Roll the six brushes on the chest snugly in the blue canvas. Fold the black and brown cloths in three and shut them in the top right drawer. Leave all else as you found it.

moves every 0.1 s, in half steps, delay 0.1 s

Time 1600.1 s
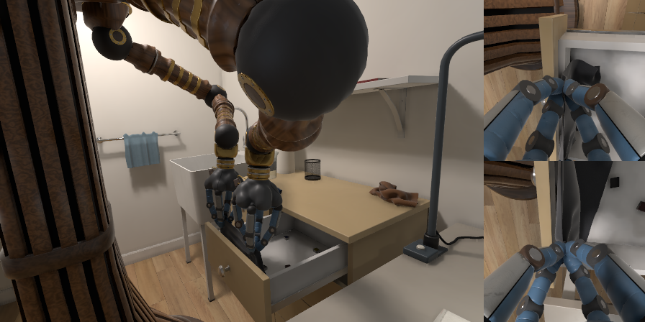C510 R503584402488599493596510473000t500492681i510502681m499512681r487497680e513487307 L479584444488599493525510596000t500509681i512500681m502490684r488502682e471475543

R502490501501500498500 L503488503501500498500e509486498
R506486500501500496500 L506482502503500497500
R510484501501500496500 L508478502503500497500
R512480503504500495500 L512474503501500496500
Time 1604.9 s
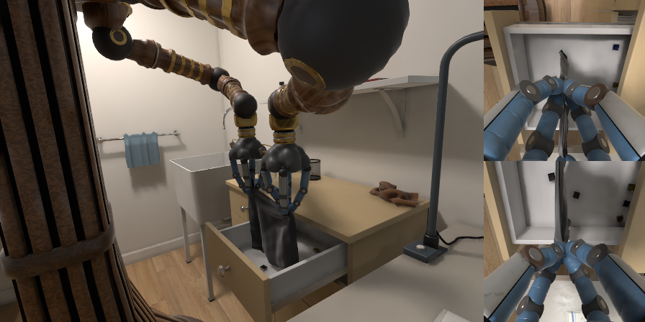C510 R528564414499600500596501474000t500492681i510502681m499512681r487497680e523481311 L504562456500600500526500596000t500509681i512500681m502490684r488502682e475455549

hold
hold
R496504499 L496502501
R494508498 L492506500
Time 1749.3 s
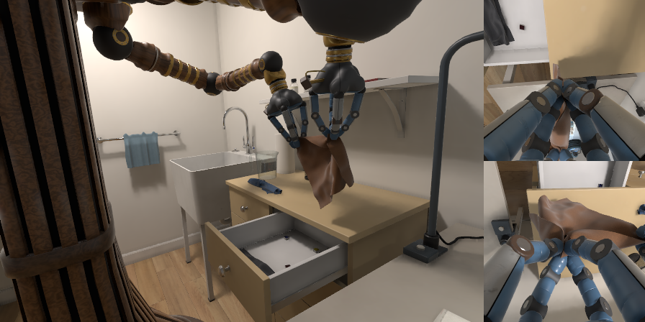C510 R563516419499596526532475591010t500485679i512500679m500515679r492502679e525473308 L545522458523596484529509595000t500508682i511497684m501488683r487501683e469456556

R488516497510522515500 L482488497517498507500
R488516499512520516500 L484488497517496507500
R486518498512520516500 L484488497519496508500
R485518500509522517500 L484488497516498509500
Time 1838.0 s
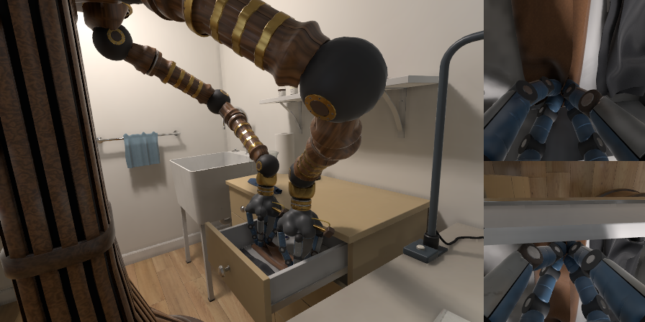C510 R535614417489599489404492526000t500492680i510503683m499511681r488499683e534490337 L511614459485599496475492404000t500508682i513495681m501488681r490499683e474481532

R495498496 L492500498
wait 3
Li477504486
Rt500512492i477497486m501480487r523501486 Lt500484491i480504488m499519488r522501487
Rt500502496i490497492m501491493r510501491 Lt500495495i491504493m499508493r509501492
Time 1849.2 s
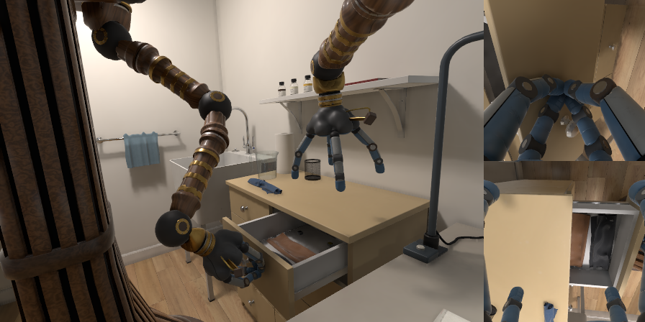C510 R563541416509599505404507526196t500390678i610500678m500610678r390500678e541447313 L506607408565566537494553415001t500510679i512500678m500490679r487500679e479490456

L535498523501500496500
L535498523503498497500
L535498523503498497500
L536498521502500494500i498497499r504500498
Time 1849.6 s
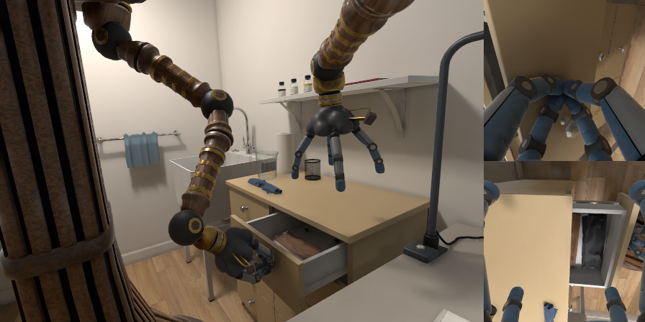C510 R563541416509599505404507526196t500390678i610500678m500610678r390500678e541447313 L513607412566564539496555416001t500511679i512501678m500490679r487500679e480489458

L534498520502500494500
L534498520t500497498
L534498520501500496500
L533498522502500494500i498497499
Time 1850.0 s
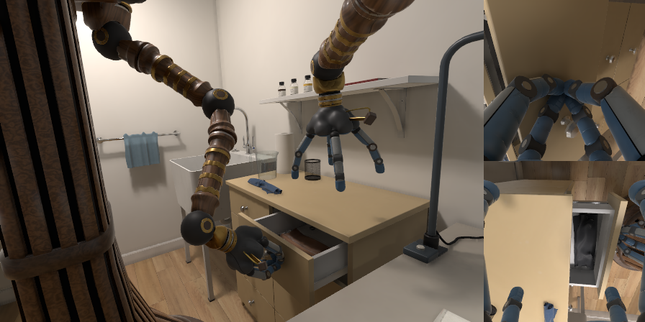C510 R563541416509599505404507526196t500390678i610500678m500610678r390500678e541447313 L521607416569561539498556417001t500511678i512500678m500490679r487500679e481488460

L531498522
L532498520503500497500t500504500i506497501m500498500r497500501
L532498520504500495500t500501500i503497501m500499500r499501501
L534498520t500501500i504497501
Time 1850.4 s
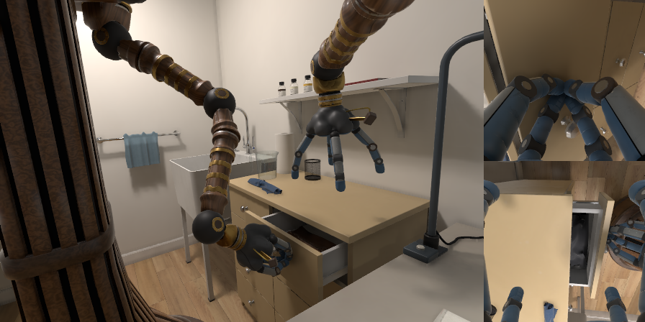C510 R563541416509599505404507526196t500390678i610500678m500610678r390500678e541447313 L528607420571558540499558418004t500513678i513501677m500490678r485501679e482488461

L533498522501500496500t500501500i504496502r501500500
L533498522502500494500t500501500r502499500
L532498520t500499500m501500500r502499499
L532496520501498496500t500499500i508496502m501496500r502499499
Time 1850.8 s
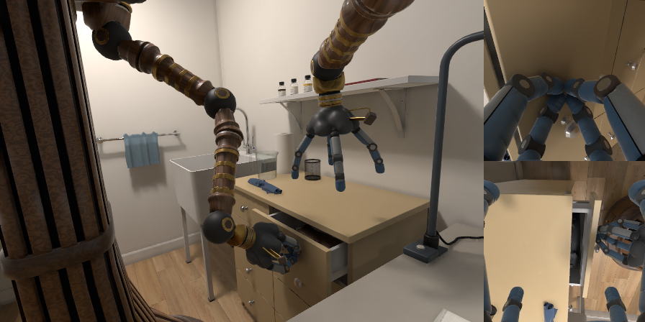C510 R563541416509599505404507526196t500390678i610500678m500610678r390500678e541447313 L534607424572556541501559419005t500513678i514500678m500489679r486501680e482488462

L530496519504500495500t500498500r503499499
L528498519t500498500i508496502
L527498516501500496500t500498500i508497502m500496501
L525496516t500498500i507499502m500496501r503501499
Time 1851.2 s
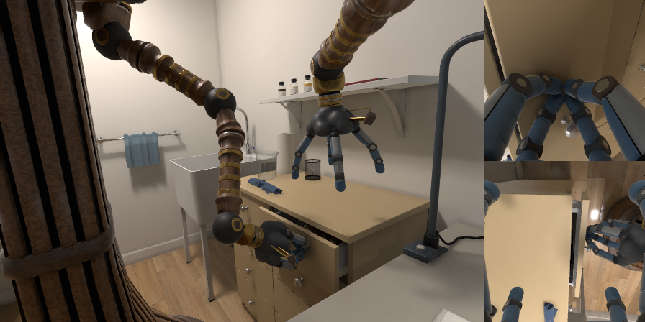C510 R563541416509599505404507526196t500390678i610500678m500610678r390500678e541447313 L541607428573553542502560420005t500511679i516499677m501487678r487499680e482488462

L523496515501500496500t500497500
L519498512i506500502
L517498511t500501499i504500502m500499500r500501498
L516496509501500498500t500499497i500500501m500503498r504501496
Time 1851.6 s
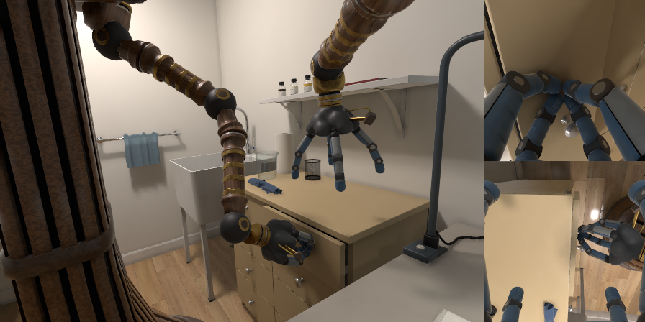C510 R563541416509599505404507526196t500390678i610500678m500610678r390500678e541447313 L545607430574552543503561420005t500510679i518499677m500485678r487499680e482488463

L514496508t500499498i499500500
L510498507501500498500m500503499r504501498
L508498507
hold
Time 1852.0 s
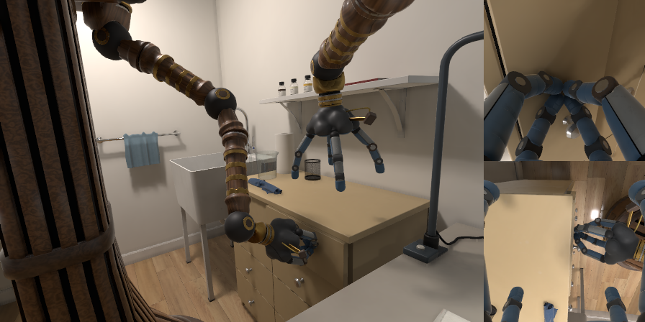C510 R563541416509599505404507526196t500390678i610500678m500610678r390500678e541447313 L548607432575551543504561421004t500510678i516500676m501487677r488499678e482488463

L499498502m499502500
hold
hold
hold
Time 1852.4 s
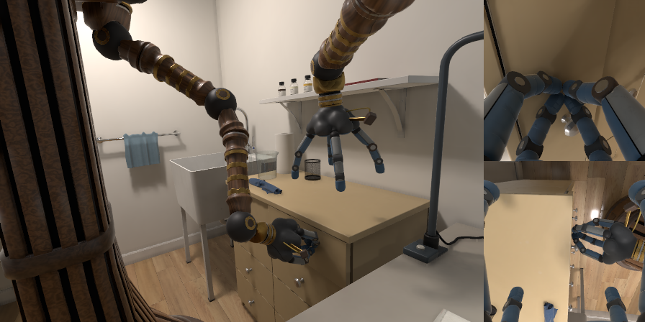C510 R563541416509599505404507526196t500390678i610500678m500610678r390500678e541447313 L548607432575551543504561421003t500510678i517499676m500488677r488499678e482488463

hold
hold
hold
hold
hold
hold
hold
hold
Li500501500
hold
hold
hold
hold
hold
Lr504501498
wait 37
L499498502
L503498503
L505498506
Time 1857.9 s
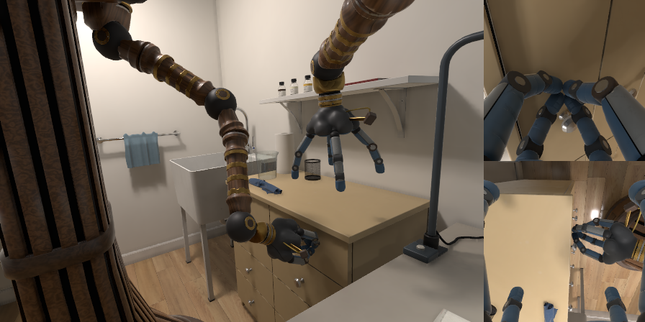C510 R563541416509599505404507526196t500390678i610500678m500610678r390500678e540447313 L548607432575551543504561421003t500510678i517500676m500488677r488500678e482488463

L507498506
L507498506
L507498506
L505498504
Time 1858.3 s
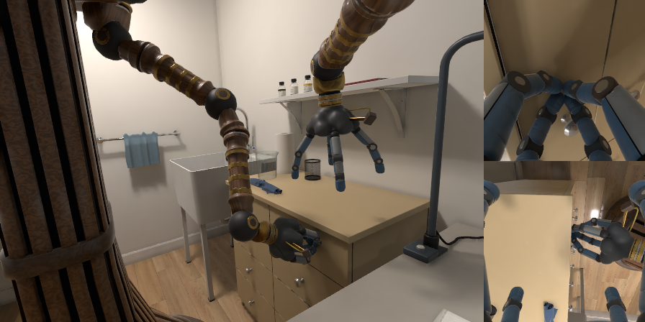C510 R563541416509599505404507526196t500390678i610500678m500610678r390500678e540447313 L550607434575551543504561421003t500510678i517500676m500488677r488500678e482488464

L503498503
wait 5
L499498502
Li500499501
hold
hold
hold
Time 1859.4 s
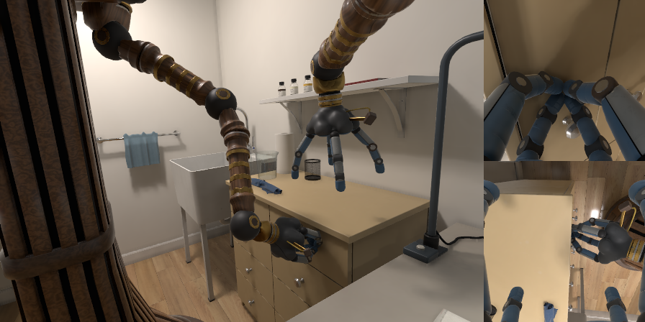C510 R563541416509599505404507526196t500390678i610500678m500610678r390500678e540447313 L551607434575551543504561421003t500511678i515501676m500488677r487500678e483488464

hold
hold
hold
Lr503501498
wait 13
Lr504501498
hold
L496498501t500502501i504499502m500497501r500501500
L488498497t500531509i530499509m500469509r471501509
L480498490t500571509i567500509m499431509r425501508
L471496485499500502500t500587500i584500502m500414502r409500500
L472492488499498502500t500561495i581499494m501421495
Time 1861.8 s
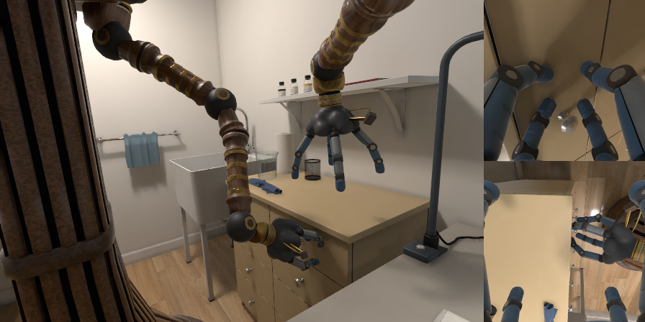C510 R563541416509599505404507526196t500390678i610500678m500610678r390500678e540447313 L545607431574552542503561421114t500576688i559503686m497443687r425501689e482488463

L474490488498498501500t500537491i570496483m504428482r463500490
L470490487497498503500i553495480m504447479r487500495e502498507
L461486482497500503500i537495481m504465482
L454474480497500503500t500502499i529494484m506475486
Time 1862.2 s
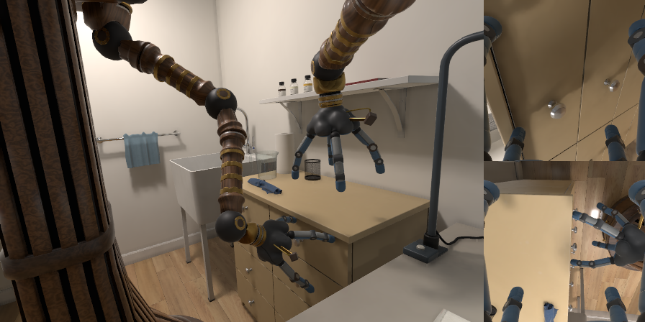C510 R564541416509600505404507526196t500390678i610500678m500610678r390500678e541447313 L539606427573555541501559419195t500612679i626501671m500373671r390501680e483487464

L445478482496500507500t500499499i498498501m501509504
L441478487495498511500t500497499i479501511m499521511
L439470495492498514500t500498500i476501513m499521511r501499499
L436460504491500516500i484501508m499512506
